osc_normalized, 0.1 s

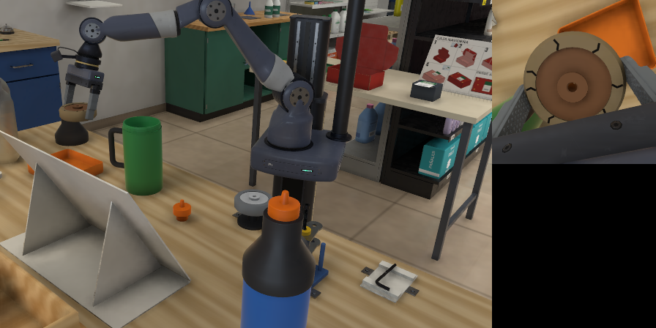R 434 -538 1005, 28 -12 -95, -40 -92 -1, 99. Base. Camera 1564 264 1438, -88 -24 -40, -28 96 5

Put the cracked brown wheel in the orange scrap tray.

[-0.009, -0.072, -0.145, 0.000, 0.000, 0.000, -0.63, 0.000, 0.000, 0.000]
